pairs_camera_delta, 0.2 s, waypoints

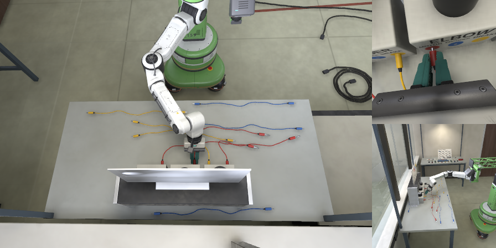R 42 176 1147, 3 84 54, -100 0 4, 12. Base. Camera 1181, -4 -39 -92

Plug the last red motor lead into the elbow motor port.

position x=+0 y=+9 z=-4 rotation rx=-0.6 ry=+0.1 rz=+0.3 grip=-12 | base forward=+0 left=+0 turn_left=+0.0
